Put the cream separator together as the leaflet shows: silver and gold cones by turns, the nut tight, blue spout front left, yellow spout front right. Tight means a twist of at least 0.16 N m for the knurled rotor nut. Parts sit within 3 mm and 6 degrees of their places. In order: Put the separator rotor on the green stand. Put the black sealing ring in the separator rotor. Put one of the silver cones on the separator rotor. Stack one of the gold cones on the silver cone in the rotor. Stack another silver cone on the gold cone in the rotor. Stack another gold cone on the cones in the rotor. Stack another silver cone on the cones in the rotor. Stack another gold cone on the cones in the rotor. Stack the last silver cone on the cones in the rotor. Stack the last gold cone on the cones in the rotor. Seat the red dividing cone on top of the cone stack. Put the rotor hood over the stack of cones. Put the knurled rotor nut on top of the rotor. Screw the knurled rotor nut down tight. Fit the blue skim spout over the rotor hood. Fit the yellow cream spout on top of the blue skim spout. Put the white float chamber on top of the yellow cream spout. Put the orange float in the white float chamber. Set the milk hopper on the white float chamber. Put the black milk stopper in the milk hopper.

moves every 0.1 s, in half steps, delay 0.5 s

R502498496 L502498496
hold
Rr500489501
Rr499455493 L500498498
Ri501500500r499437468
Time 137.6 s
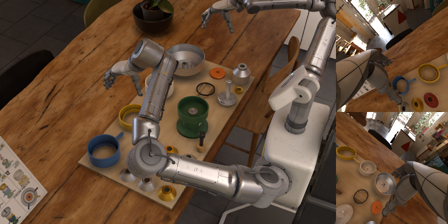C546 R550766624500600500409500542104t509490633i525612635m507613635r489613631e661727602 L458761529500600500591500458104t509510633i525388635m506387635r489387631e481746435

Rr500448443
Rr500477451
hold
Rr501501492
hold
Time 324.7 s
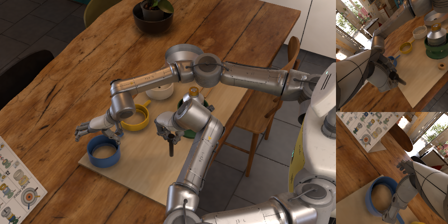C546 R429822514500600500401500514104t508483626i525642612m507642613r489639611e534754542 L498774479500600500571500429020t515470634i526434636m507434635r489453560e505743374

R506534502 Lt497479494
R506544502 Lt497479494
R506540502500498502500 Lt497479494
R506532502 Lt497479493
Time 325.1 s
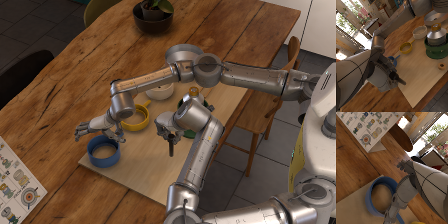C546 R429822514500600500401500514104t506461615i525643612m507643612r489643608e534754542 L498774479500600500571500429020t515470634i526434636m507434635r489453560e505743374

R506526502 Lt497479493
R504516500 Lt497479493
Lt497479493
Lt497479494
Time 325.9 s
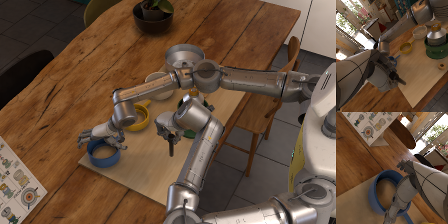C546 R430834514500600500401500513104t506461615i525643612m507643612r489643608e534761541 L498774479500600500571500429020t515470634i526434636m507434635r489453560e505743374

Rt501512509i500489510m500489509r500489509 Lt497479493
Rt500504504i500489509m500489508r500489508 Lt497479493
Rt500494495i500489508m500489508r500489508 Lt497479494
Rt499491492i500489507r500489507 Lt497479494
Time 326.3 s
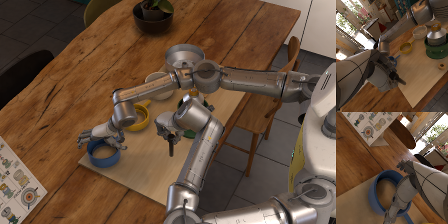C546 R430834514500600500401500513104t506462615i525641613m507641614r489642610e534761541 L498774479500600500571500429020t515470634i526434636m507434635r489453560e505743374

Rt500502501i500497501m500500499r500495504 Lt497479494
Rt500511507i500497500m500501497 Lt497479493
Rt500510506i500499499m500502498 Lt497479493
Rt499504502i500495502m500499501r500498501 Lt497479493
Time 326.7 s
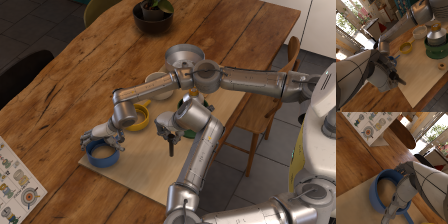C546 R430834514500600500401500513104t507472625i525628626m507628626r489628622e534761541 L498774479500600500571500429020t515470634i526434636m507434635r489453560e505743374

Rt498502501i500494503 Lt497479493
Rt498503501i499492503m500498501 Lt497479494
Rt498504501i499491503m500498501r500498501 Lt497479494
Rt497505502i499490503m500498501r500497501 Lt497479494
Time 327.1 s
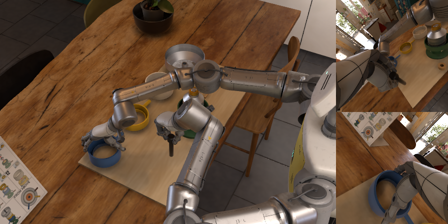C546 R430834514500600500401500513104t506471624i525621630m507624628r489620628e534761541 L498774479500600500571500429020t515470634i526434636m507434635r489453560e505743374

Rt497505502m500497501r500496501 Lt497479493
Rt497506502i499490503 Lt497479493
Rt496507503i499489504m500497501 Lt497479493
Rt496508503i499488504m500497501 Lt497479493
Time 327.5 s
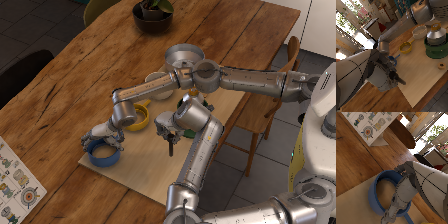C546 R430834514500600500401500513104t507474626i525619631m507623629r489619629e534761541 L498774479500600500571500429020t515470634i526434636m507434635r489453560e505743374

Rt496509503 Lt497479494
Rt496510503i499487503 Lt497479494
Rt495511504m500496501r500496501 Lt497479494
Rt495511504i499486504 Lt497479493
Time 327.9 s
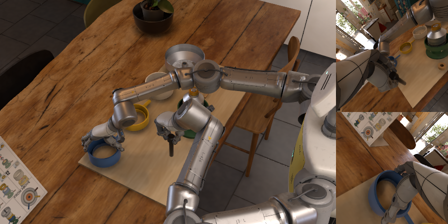C546 R430834514499600500401499513104t507474626i525618631m507622629r489618629e534761541 L498774479500600500571500429020t515470634i526434636m507434635r489453560e505743374

R504490500500502498500t495512504m500495501 Lt497479493
R504478500500504498500t495514505i499486504 Lt497479493
R504448498500510500500t494514505i499485504 Lt497479493
R504418500500518502500t494515505i499484504r500496501 Lt497479494
R504394500500524500500t494516505i499483504m500495501 Lt497479494
R504386500500528500500t493517505 Lt497479494
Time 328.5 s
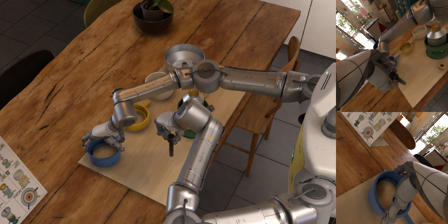C546 R430834514499600500401499513104t507473625i525617631m507621630r489617629e534761541 L498774479500600500571500429020t515470634i526434636m507434635r489453560e505743374

R504382498500530500500t493517505i498482504r501495501 Lt497479493
R506384498500530498500t493517505m500494501 Lt497479493
R512386503500530498500t493517505i498481504 Lt497479493
R522388507502532500500t493517505 Lt497479493
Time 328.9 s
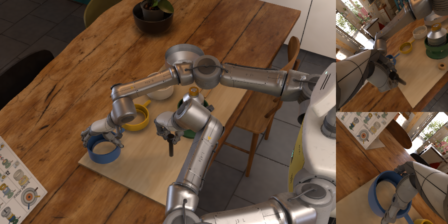C546 R430825514499600500402500521104t507473625i526616632m507620630r489616629e534754541 L498774479500600500571500429020t515470634i526434636m507434635r489453560e505743374

R535404514502534500500t493517505 Lt497479494
R543424518502534498500t493517505 Lt497479494
R547446522500536498500t493517505 Lt497479494
R551462522500538498500t493517505r500495502 Lt497479493
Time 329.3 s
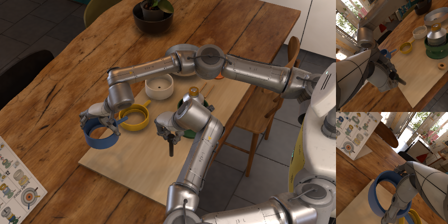C546 R430801514500600499409500541104t507474626i526616632m507620630r489616629e535739537 L498774479500600500571500429020t515470634i526434636m507434635r489453560e505743374

R557474525500538498500t493517505i498481504 Lt497479493
R561478527500538498500t493517505r500494502 Lt497479493
R567486529500540498500t493517505i498480504r500495501e517472515 Lt497479493
R573492531500540498500t493517505 Lt497479494
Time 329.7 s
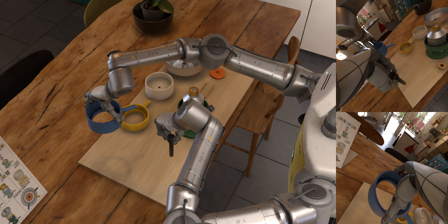C546 R436781517499600500422499562104t507474626i526616632m507620630r489616629e538726536 L498774479500600500571500429020t515470634i526434636m507434635r489453560e505743374

R575496533500538498500t493517505 Lt497479494
R577498533500538498500t493517505r501494502 Lt497479494
R576498535500540496500t493517505m501494501 Lt497479493
R577498533500540496500t493517505 Lt497479493
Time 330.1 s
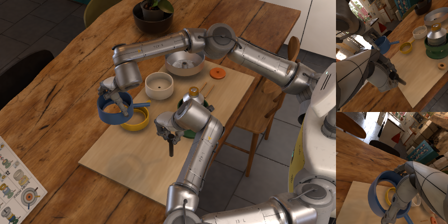C546 R447776522499600500442500581104t507474626i525616632m507620630r489616630e542718540 L498774479500600500571500429020t515470634i526434636m507434635r489453560e505743374

R577498533500538496500t493517505r500497501 Lt497479493
R577498533500538498500t493517505m500494501 Lt497479493
R575498533500540498500t493517505 Lt497479494
R575498533498538496500t493517505r500497500 Lt497479494
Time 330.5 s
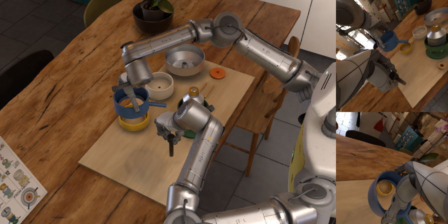C546 R462775529498600500467500595104t507474626i525616632m507620630r489616630e547712547 L498774479500600500571500429020t515470634i526434636m507434635r489453560e505743374

R575498533498538496500t493517505e525484521 Lt497479494
R577498533500540498500t493517505i498480504r501496501e529476515 Lt497479493
R577498531500540498500t493517505r501493502e529484521 Lt497479493
R577498531500538496500t493517505e529488525 Lt497479493
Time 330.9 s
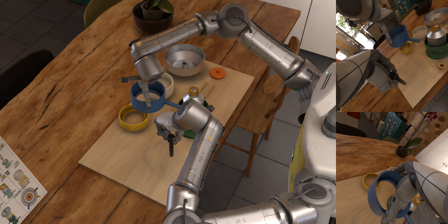C546 R477775537498600500496500600104t507474626i526616632m507620630r489616630e553708554 L498774479500600500571500429020t515470634i526434636m507434635r489453560e505743374

R575498533498538496500t493517505r500495501e531482521 Lt497479493
R575498533498540498500t493517505r500496501e535486526 Lt497479494
R575500533500540498500t493517505e535498532 Lt497479494
R573502531500538498500t493517505r500495501e532506535 Lt497479494
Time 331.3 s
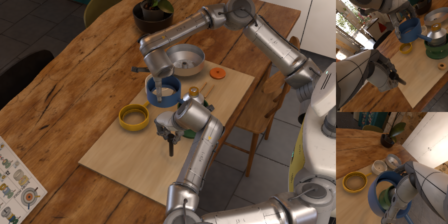C546 R492775544498600500524500597104t507474626i526616632m507620630r489617629e560704560 L498774479500600500571500429020t515470634i526434636m507434635r489453560e505743374

R561518527498538498500t493517505e523514533 Lt497479493
R547538520498536498500t493517505e507522526 Lt497479493
R530552511498530498500t493517505e491530518 Lt497479493
R512556503500522498500t493517505r501494502e480532507 Lt497479493
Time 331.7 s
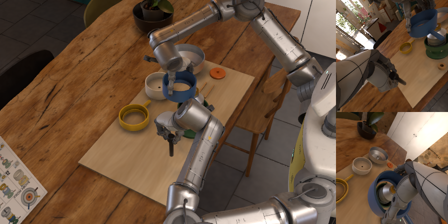C546 R508775552499600500551501586104t507474626i526616632m507620630r489616630e568700566 L498774479500600500571500429020t515470634i526434636m507434635r489453560e505743374

R504538498500514498500t493517505e480524501 Lt497479494
R502514498t493517505 Lt496479494
R504500498t493517505r500497501 Lt496479494
Rt494517505 Lt497479493
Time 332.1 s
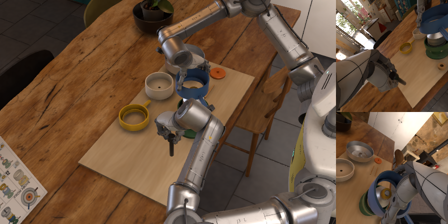C546 R520779558499600500572501569104t507474626i526616632m507620630r489616630e574702574 L499774479500600500571500429020t515470634i526434636m507434635r489453560e505743374

Rt494517505 Lt497479493
Rt494517505 Lt497479493
Rt494517505 Lt496479493
Rt494517505 Lt496479494
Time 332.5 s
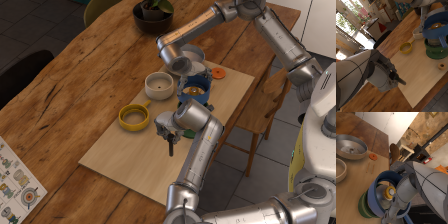C546 R521788559500600500580500560104t507474626i526616632m507620630r490616630e572706575 L498774479500600500571500429020t515470634i526434636m507434635r489453560e505743374

Rt494517505 Lt496479494
R500498496t494517505 Lt496479494
Rt494517505i498481504 Lt496479493
Rt494517505 Lt496479493
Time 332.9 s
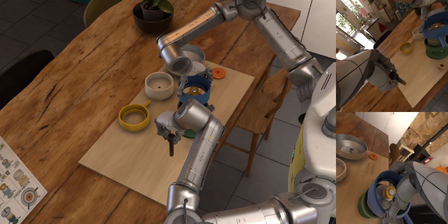C546 R522788558500600500580500560104t507475626i526616632m507620630r489617630e572706575 L498774479500600500571500429020t515470634i526434636m507434635r489453560e505743374

Rt494517505 Lt496479493
Rt494517505 Lt496479493
R504504498t494517505 Lt496479493
R504524498496500502500t494517505 Lt496479494
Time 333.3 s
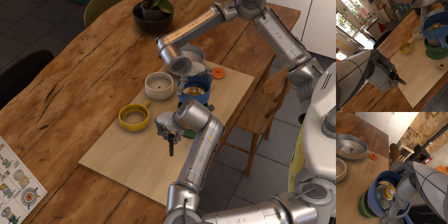C546 R521788558500600500580500561104t507475626i526616632m507620630r489617630e572706575 L498774479500600500571500429020t515470634i526434636m507434635r489453560e505743374

R502542500494502502500t494517505 Lt496479494
R502548500494502504500t494517505 Lt496479494
R502544500t494517505 Lt496479493
R504532498498500502500t494517505m500493501 Lt496479493
R504520498t494517505 Lt496479493
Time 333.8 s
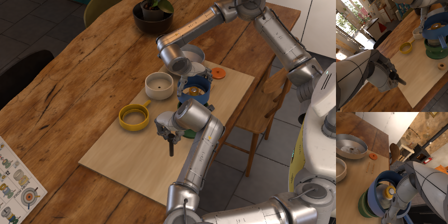C546 R521788558500600500580500561104t507475626i526616632m507620630r489617630e572706575 L498774479500600500571500429020t515470634i526434636m507434635r489453560e505743374

R502512498t494517505 Lt496479493
R502506498t494517505 Lt496479493
R504502500t494517505 Lt496479494
R506500500t494517505m500493502 Lt496479494
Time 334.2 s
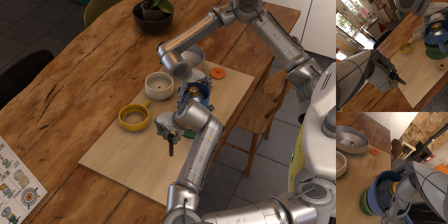C546 R521799558498600497580504560104t507475626i526616632m507620630r489617630e570711577 L498774479500600500571500429020t515470634i526434636m507434635r489453560e505743374

R506500500t494517505r501497501 Lt496479494
R504500500500500498500t494517505 Lt496479493
R502502500t494517505 Lt496479493
R500502498502500496500t494517505 Lt496479493
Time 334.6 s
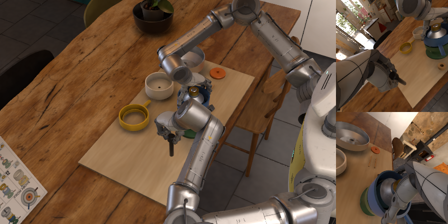C546 R522802558498600496580504560104t507475626i526616632m507620630r489617630e569713578 L498774479500600500571500429020t515470634i526434636m507434635r489453560e505743374

R500502496504500496500t494517505 Lt496479493
R498502494504500496500t496510504i498489503m500496501r500498500 Lt496479493
R498502496502500496500t499502501i500498501m500499500r500499500 Lt496479494
R500502498502500496500t500499500i500501500m500501500r500501500 Lt496479494
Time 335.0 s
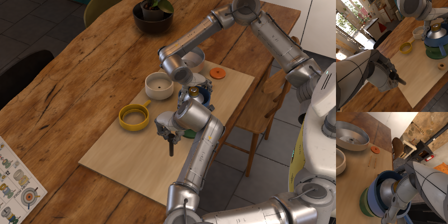C546 R522803559498600496580504560104t507475626i526616632m507620631r490617630e569714578 L498774479500600500571500429020t515470634i526434636m507434635r489453560e505743374

Rm500501500r500501500 Lt496479494
R502500498t500499500i500500499m500501499r500501499 Lt496479493
R500500496r500501499 Lt496479493
R498500494t500497497i500503497m500504496r500504497 Lt496479493
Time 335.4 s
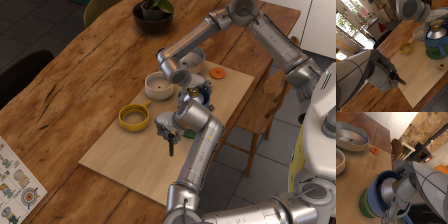C546 R522804558501600498580500560104t507474626i526616632m507620631r490617630e567714577 L498774479500600500571500429020t515470634i526434636m507434635r489453560e505743374

R496500494t500494491i499513490m500512490r500508494e487500487 Lt496479493
R494498494t500491488i498519485m499513489r499514489 Lt496479493
Rt500493492i499517486m499513490r499515487 Lt496479494
R500494498t499493494i500511490m499510491r499515487 Lt496479494
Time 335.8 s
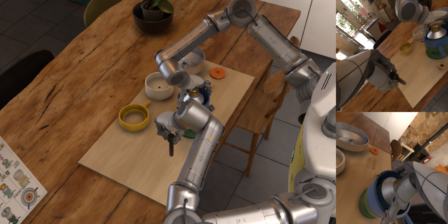C546 R522805558503600499580498560104t507471625i526619630m507622630r490619629e566715576 L498774479500600500571500429020t515470634i526434636m507434635r489453560e505743374

Rt499494496i500505496r500510490 Lt496479494
Rt500497498 Lt496479493
Rr500502498 Lt496479493
Lt496479493
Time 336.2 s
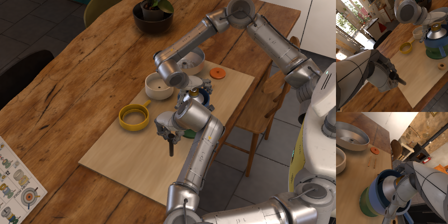C546 R520805557503600499580498560104t506467618i525634618m507634619r489630620e565714574 L498774479500600500571500429020t515470634i526434636m507434635r489453560e505743374

R504494500 Lt496479493
R508480502 Lt496479493
R508458502 Lt496479494
R506430502 Lt496479494
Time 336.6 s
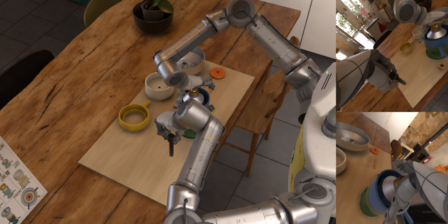C546 R520804557503600499580498560104t506461615i525642612m506642612r489643608e564714574 L498774479500600500571500429020t515470634i526434636m507434635r489453560e505743374

R500418500500498500500 Lt496479494
R490428500500494500500 Lt496479493
R480452501500486500500 Lt496479493i498510497
R470478503500474500500 Lt496479493
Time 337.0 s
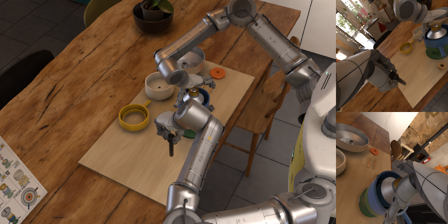C546 R521802557503600499580498560104t506461615i525642612m506642612r489643608e565713575 L498774479500600500571500429020t515470634i526434636m507434635r489453560e505743374

R464496502502464500500e481494477 Lt496479493
R460504502502460500500 Lt496479493i498511496
R458506502500462502500 Lt496479493
R456508504500462502500 Lt496479494
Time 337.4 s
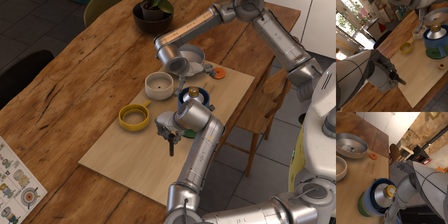C546 R520787558502600499578499562104t506461615i525642612m506642612r489643608e570707574 L499774479500600500571500429020t515470634i526434636m507434635r489453560e505743374

R456508504500460502500 Lt496479494
R456508504500460502500 Lt496479494
R456508504500462502500 Lt496479493
R458510504500462502500 Lt496479493
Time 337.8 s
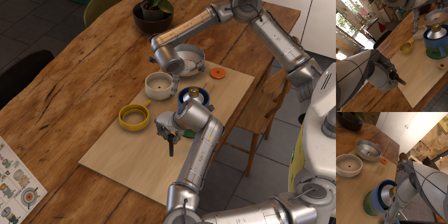C546 R511786558503600500560498580104t506461615i525642612m506642612r489643608e567706571 L498774479500600500571500429020t515470634i526433636m507434635r489453560e505743374

R456510504500462504500 Lt496479493
R456508502500460504500 Lt496479493
R456508502500460504500 Lt496479494
R456510504500460502500e490508496 Lt496479494
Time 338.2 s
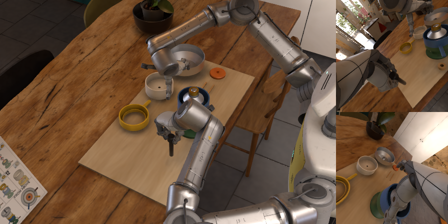C546 R501788559503600500534499594104t506461615i525642612m506642612r489643608e565707569 L498774479500600500571500429020t515470634i526434635m507434635r489453560e505743374

R456510504500462502500 Lt496479494
R458508504500462504500 Lt496479493
R458510504500460504500 Lt496479493
R460512504500460502500 Lt496479493
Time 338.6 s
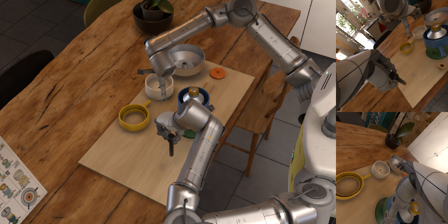C546 R491790560502600500506500600104t506461615i525642612m506642612r489643608e563708568 L498774479500600500571500429020t515470634i526433635m507434635r489453560e505743374

R462514504500462502500 Lt496479493
R464516502498462504500 Lt496479493
R468520503498460504500 Lt496479494
R470520503500460504500 Lt496479494
